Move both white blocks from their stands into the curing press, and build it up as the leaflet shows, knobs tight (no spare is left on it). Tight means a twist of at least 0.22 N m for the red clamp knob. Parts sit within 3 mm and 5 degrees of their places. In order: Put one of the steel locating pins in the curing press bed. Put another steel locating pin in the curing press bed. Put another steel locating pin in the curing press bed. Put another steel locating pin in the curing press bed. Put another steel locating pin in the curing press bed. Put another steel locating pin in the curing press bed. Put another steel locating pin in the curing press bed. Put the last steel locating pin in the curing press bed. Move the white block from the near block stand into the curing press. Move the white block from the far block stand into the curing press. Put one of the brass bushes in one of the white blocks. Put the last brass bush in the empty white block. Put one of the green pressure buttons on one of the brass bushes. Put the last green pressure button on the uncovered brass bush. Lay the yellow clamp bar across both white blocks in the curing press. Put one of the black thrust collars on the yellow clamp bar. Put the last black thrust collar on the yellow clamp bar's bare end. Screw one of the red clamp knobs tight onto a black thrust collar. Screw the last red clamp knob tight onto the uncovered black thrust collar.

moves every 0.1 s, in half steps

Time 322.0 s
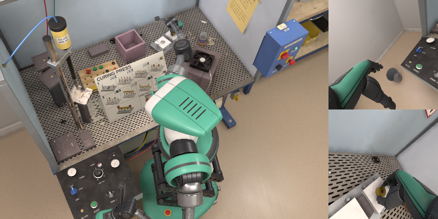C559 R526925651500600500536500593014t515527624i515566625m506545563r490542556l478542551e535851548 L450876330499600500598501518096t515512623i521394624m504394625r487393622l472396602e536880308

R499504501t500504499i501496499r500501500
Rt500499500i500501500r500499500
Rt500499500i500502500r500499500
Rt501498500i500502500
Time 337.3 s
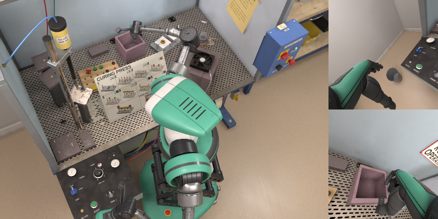C559 R461895607499600500484499599023t516521606i517573607m506543574r490540566l479539560e542826546 L450876330499600500598501518096t515512623i521394624m504394625r487393622l472396602e536880308

R399498448500490500500t500503499i500495499m500500498r500500498l500500498e445518520
R399506448500490500500t500499500i500499500m500500501r501500500l499500500e439524520
R399512448500490500500t501504499i501497499m500500499r500500499l500500499
R400524449500490500500t501500501i500502501m500500501r500500501l501500501
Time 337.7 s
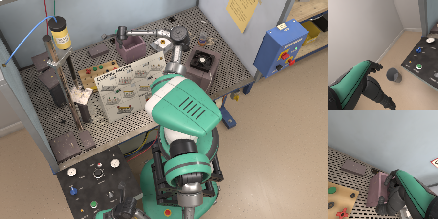C559 R441897596500600500478500597019t517522606i517570607m506543573r490540565l478539559e530829550 L450876330499600500598501518096t515512623i521394624m504394625r487393622l472396602e536880308

R403534449501490501500l501500501
R409546452501490501500
R416558456501490501500
R426574461500492500500
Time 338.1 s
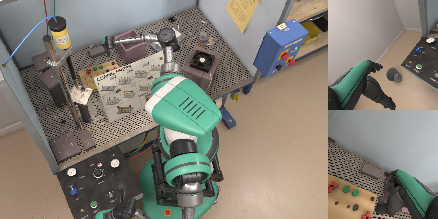C559 R422907587500600501471499596021t517522607i517572608m506543574r490540566l479539560e514835551 L450876330499600500598501518096t515512623i521394624m504394625r487393622l472396602e536880308

R435584465500492500500
R452590474
R466588483501496501500
R483576491
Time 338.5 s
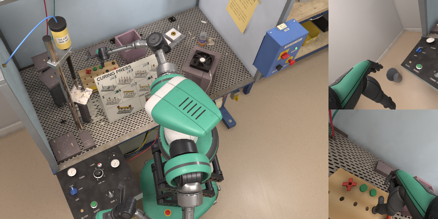C559 R413925582500600501468499595021t517522607i517572608m506543574r490540566l479539560e501841550 L450876330499600500598501518096t515512623i521394624m504394625r487393622l472396602e536880308

R490558496
R497542500
R500530500
R500518500
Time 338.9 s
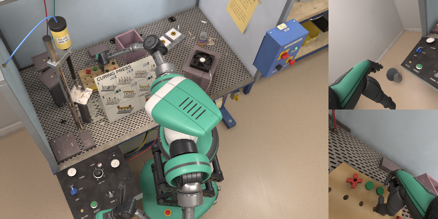C559 R412933581500600501468499595021t517522607i517572608m506543574r490540566l479539560e496845549 L450876330499600500598501518096t515512623i521394624m504394625r487393622l472396602e536880308

R500508500
hold
hold
hold
R500506500
